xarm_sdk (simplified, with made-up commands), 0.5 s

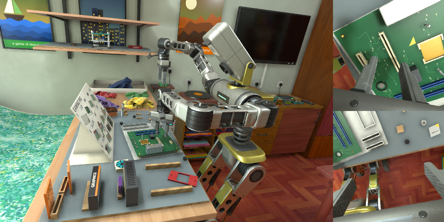R 358 -309 308, 0 0 -100, 0 -100 0, 110. L 403 -24 92, 0 0 -100, 87 -49 0, 35. Base. Camera 614 822 558, -24 -90 -36, -97 23 8
right.set_servo_cartesian([358.0, -309.4, 307.7, -180.0, 0.0, 0.0])
right.set_gripper_position(850)
left.set_servo_cartesian([402.9, -24.2, 92.0, 179.9, 0.0, 60.8])
left.set_gripper_position(274)
base.move(0.0, 0.0, 0.0)

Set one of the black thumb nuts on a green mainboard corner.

right.set_servo_cartesian([358.0, -309.4, 307.8, -180.0, 0.0, 0.0])
left.set_servo_cartesian([368.2, 24.5, 93.4, 180.1, -0.3, 114.8])
base.move(-0.1, 0.0, 0.0)
